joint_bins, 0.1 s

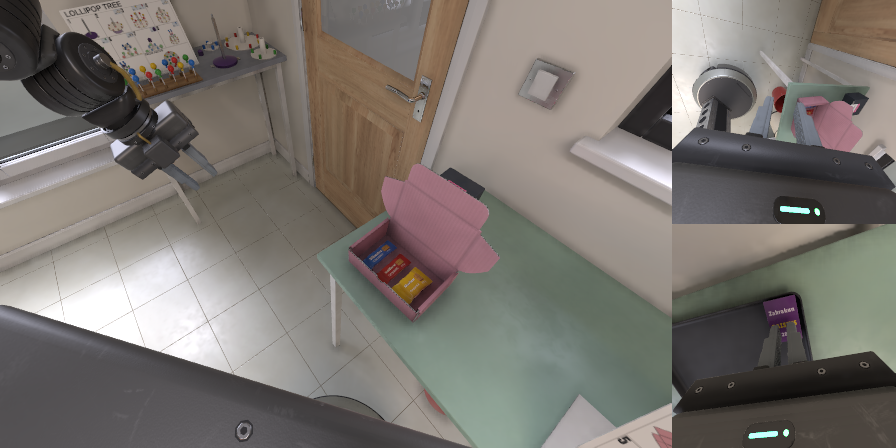R joints 76 84 -132 47 -28 28 -63, 270 -882 904, 18 -16 -97, -66 -75 0, 10. L joints 122 70 -106 132 -72 12 24, 433 349 1168, 25 -27 -93, 71 -61 36, 30. Torso joints 846. Base. Camera 124 18 1533, 58 15 -80, 25 -97 0

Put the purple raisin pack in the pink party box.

125 127 128 127 130 129 130 23 128 127 128 127 128 128 128 69 128 128 128 128
